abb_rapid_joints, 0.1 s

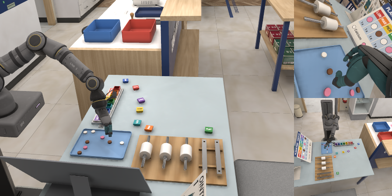R joints -36 58 -49 86 9 35 65, 584 -68 898, -1 0 -100, 47 -88 0, 20, tips 14 17 90, 14 62 92, 5 37 62. Torso joints 582. Base. Camera 939 -1057 1682, -15 84 -51, 99 15 -5
MoveAbsJ [-36.2,57.5,-49.3,85.9,8.7,35.0,64.7], vmax, fine, tool0;
g_MoveTo 19.9;
Set_thumb [14.0,16.9,90.2];
Set_index [14.1,61.8,91.6];
Set_middle [5.4,36.9,62.4];
Set_torso [582.0];
Set_base [0.0,0.0,0.0];

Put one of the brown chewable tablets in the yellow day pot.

MoveAbsJ [-36.2,59.6,-48.8,86.2,9.1,33.0,65.9], vmax, fine, tool0;
g_MoveTo 19.8;
Set_thumb [14.0,17.8,90.2];
Set_index [14.1,60.8,91.6];
Set_middle [5.5,36.9,62.5];
Set_base [-0.2,-0.1,0.0];
